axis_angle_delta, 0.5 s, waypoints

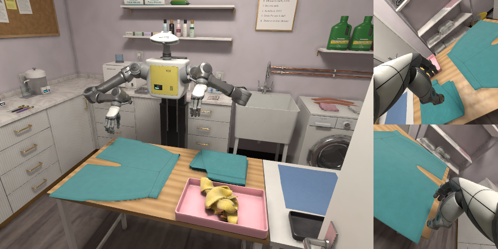R 518 -197 103, 0 0 -100, 100 1 0, 64, tips 12 10 134, 25 90 135, 6 90 135, -11 90 131. L 555 342 299, 0 0 -100, -100 0 0, 63, tips 12 -11 134, 25 -90 136, 6 -90 135, -11 -90 131. Base. Camera 1709 597 730, -89 -23 -40, -26 97 2

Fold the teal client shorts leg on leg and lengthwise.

right position: -0.5 0.0 -1.2; gripper: 4.8; thumb: 0.1 1.3 -0.1; index: 0.0 -0.9 -0.1; middle: 0.0 -0.7 0.0; ring: 0.0 -0.7 0.0
left position: 1.4 -5.6 -7.5; rotation: -0.64 -0.66 -0.39 0.2; gripper: 4.6; thumb: 0.1 -1.3 0.0; index: 0.0 1.0 0.0; middle: 0.0 0.8 0.0; ring: 0.0 0.7 0.0
base: 0.0 0.0 0.0
